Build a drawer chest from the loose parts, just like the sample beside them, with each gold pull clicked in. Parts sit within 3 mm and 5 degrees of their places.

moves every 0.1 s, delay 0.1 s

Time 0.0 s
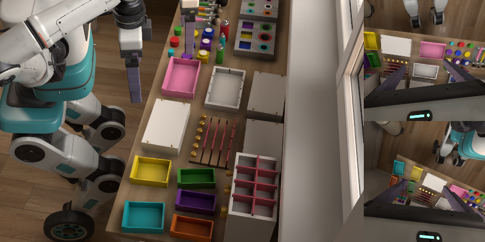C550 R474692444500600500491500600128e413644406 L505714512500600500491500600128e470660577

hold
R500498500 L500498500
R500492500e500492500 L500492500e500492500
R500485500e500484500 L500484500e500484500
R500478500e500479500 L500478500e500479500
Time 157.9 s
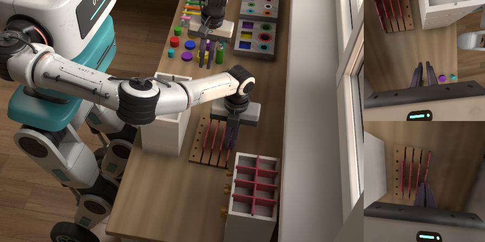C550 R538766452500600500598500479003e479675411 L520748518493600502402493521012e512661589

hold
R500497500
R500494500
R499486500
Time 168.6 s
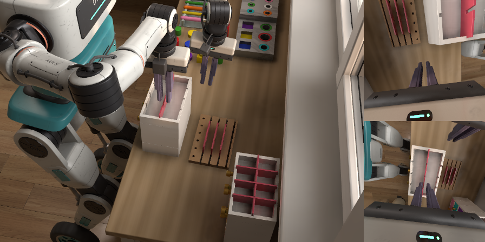C550 R490725457500600500598500480013e459648387 L521753496492600502403492521012e519665563

R504506438 L502511440e499508443
R505514436e460517469 L503511446
R505518437499501500500e463516475 L503509456
R506519442499501500500e469513481 L502504471
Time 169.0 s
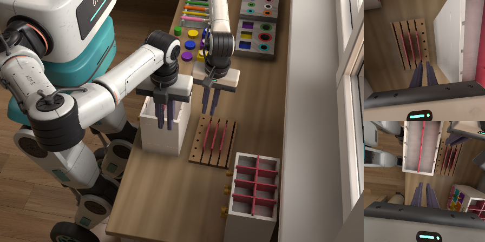C550 R493729431500600501598500480013e442654372 L522757471492600503403492521012e518669539

R504520452 L500503485
R503513469
R502506484 L501501499
R501502494 L501500501
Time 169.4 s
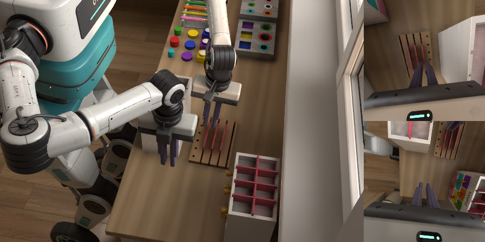C550 R494736413500600501598501479013e434658368 L522758465493600502403493521012e517670535

hold
hold
hold
hold
L500502500
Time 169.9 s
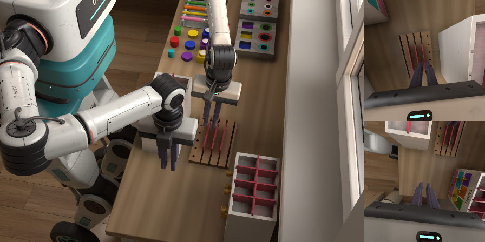C550 R495736412500600500598500479013e434658368 L523758465493600502402493521012e517670536

L500505500
L499510500
L499513499
L499513500
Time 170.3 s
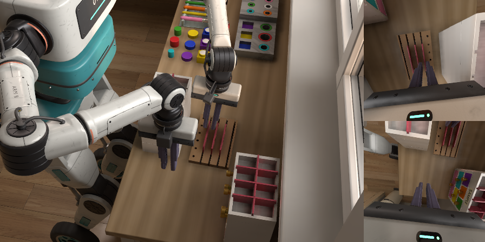C550 R495736412500600500598500479013e434658368 L522761465493600502403493521012e517672535

L500512500
L500508500
L500504500
hold
